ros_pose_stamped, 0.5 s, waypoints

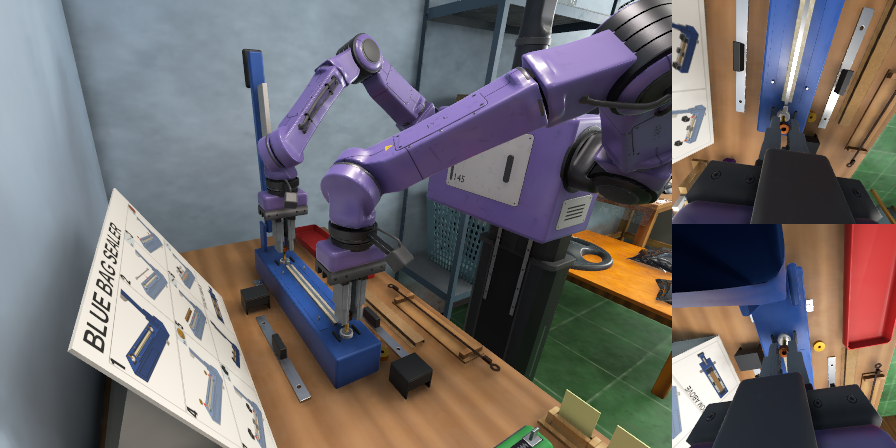R 549 -154 905, 0 0 -100, -100 0 0, 13. L 546 119 905, 0 0 -100, -100 0 0, 13. Base. Camera 788 493 1231, -46 -81 -37, -87 49 3
right_pose: {position: {x: 0.5488, y: -0.1542, z: 0.9047}, orientation: {x: 0.708, y: -0.707, z: 0.001, w: 0.001}}
right_gripper: {position: 0.0131}
left_pose: {position: {x: 0.5463, y: 0.1192, z: 0.9048}, orientation: {x: 0.709, y: -0.705, z: 0.001, w: 0.002}}
left_gripper: {position: 0.0131}
base: {forward: 0.0000, left: 0.0000, turn_left: 0.000}

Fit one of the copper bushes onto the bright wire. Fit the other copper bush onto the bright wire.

right_pose: {position: {x: 0.5477, y: -0.1550, z: 0.8995}, orientation: {x: 0.708, y: -0.707, z: 0.001, w: 0.001}}
right_gripper: {position: 0.0087}
left_pose: {position: {x: 0.5474, y: 0.1191, z: 0.8992}, orientation: {x: 0.709, y: -0.705, z: 0.002, w: 0.002}}
left_gripper: {position: 0.0086}
